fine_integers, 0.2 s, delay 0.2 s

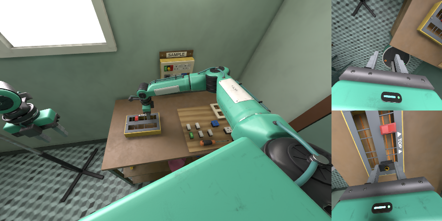R 620 -121 116, 0 0 -100, 96 -29 0, 43. L 497 278 317, 0 1 -100, -1 -100 -1, 48. Base. Head -24 49. Camera 128 -31 714, 60 -27 -75, -41 -91 0
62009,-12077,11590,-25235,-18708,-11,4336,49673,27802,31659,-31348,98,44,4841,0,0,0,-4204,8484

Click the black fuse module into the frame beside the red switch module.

66374,-3647,11455,-25244,-18719,-84,3357,49671,27888,31606,-31358,99,46,4841,1,-1,-1,-4184,8492
